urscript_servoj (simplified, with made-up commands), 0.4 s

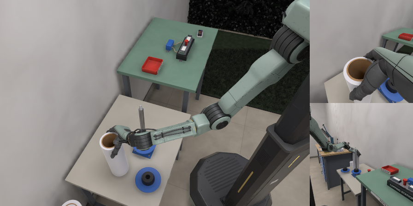R joints -85 31 64 -44 -70 114, 278 703 265, 11 57 -82, 98 -19 0, 108, tips 19 -10 147, 28 127 148, 5 108 150, -16 112 145. Torso joints 686. Base. Camera -367 730 1300, 59 -25 -77, -40 -91 -2
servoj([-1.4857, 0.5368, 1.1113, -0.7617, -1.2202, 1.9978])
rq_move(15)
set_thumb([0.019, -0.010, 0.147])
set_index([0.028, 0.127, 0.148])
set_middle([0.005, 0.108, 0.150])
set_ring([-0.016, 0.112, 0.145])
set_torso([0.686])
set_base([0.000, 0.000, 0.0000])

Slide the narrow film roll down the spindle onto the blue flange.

servoj([-1.4851, 0.5277, 1.1152, -0.7610, -1.2170, 2.0025])
rq_move(54)
set_thumb([0.021, 0.026, 0.151])
set_index([0.026, 0.103, 0.153])
set_middle([0.005, 0.097, 0.149])
set_torso([0.715])
set_base([0.000, 0.000, 0.0001])
